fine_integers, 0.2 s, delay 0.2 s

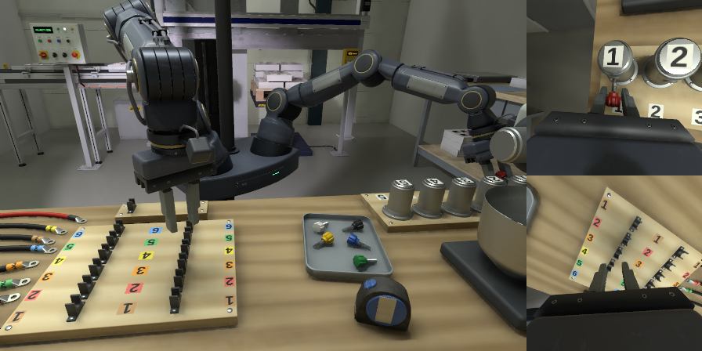R 506 -449 961, 0 0 -100, 0 -100 0, 27. L 772 272 900, 48 -5 -87, -54 -80 -26, 26. Camera 913 -629 1231, -69 60 -41, 65 76 1
50559,-44918,96135,31397,66,-33,2731,77250,27160,90032,-27782,9418,-7405,2584

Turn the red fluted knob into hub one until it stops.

50440,-45017,96151,31407,47,-22,2731,77243,27018,92981,-27763,9449,-7400,2533
